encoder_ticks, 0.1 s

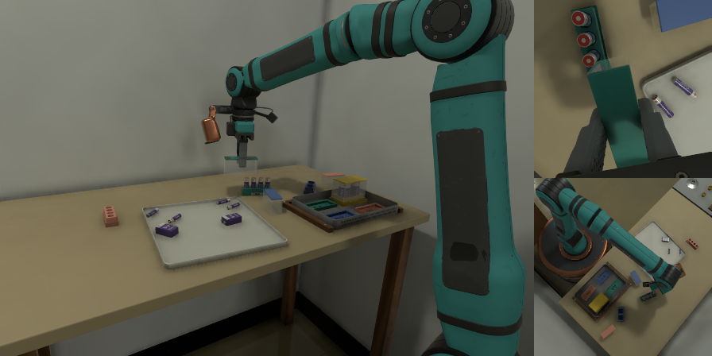R joints -20 9 99 0 73 -61, 692 233 114, 0 0 -100, -99 15 0, 30. Camera -243 541 367, 88 -37 -29, -37 -93 6
1818,2146,3172,2050,2875,1350,30

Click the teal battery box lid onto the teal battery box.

1867,2146,3181,2044,2862,1330,21
